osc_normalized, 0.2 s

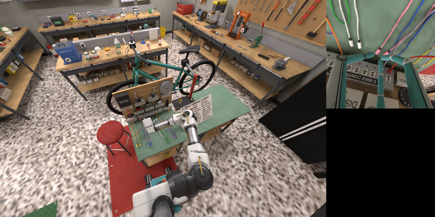R 652 -30 66, 50 1 -87, 13 99 8, 15, tips 0 -29 199, 6 3 200, -5 3 199. Base. Camera 13 -28 1167, 57 -17 -80, -30 -95 -1

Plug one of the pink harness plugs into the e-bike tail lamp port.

[0.073, 0.001, -0.031, 0.004, 0.015, -0.021, 0.83, 0.000, 0.000, 0.000, 0.000, 0.000, 0.000, 0.000, 0.000, 0.000, 0.000, 0.000, 0.000]
